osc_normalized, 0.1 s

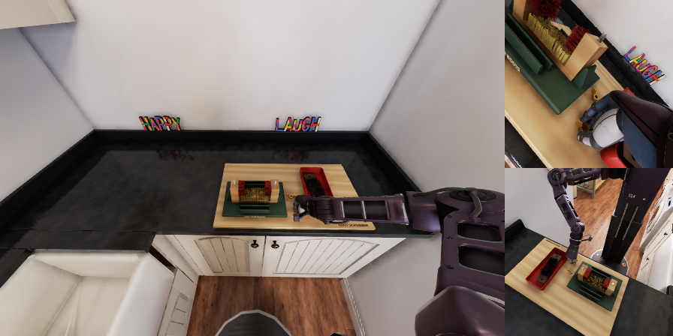R 478 -218 25, 0 0 -100, 100 8 0, 10, tips 12 26 105, 20 48 106, 5 50 105, -8 33 53, -18 33 48. Camera 132 -9 623, 71 -5 -70, -7 -100 0

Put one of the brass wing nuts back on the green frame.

[0.002, 0.000, 0.018, 0.000, 0.000, 0.000, 1.00, 0.000, 0.000, 0.000, 0.000, 0.000, 0.000, 0.000, 0.000, 0.000, 0.000, 0.000, 0.000, 0.005, 0.000, -0.009]
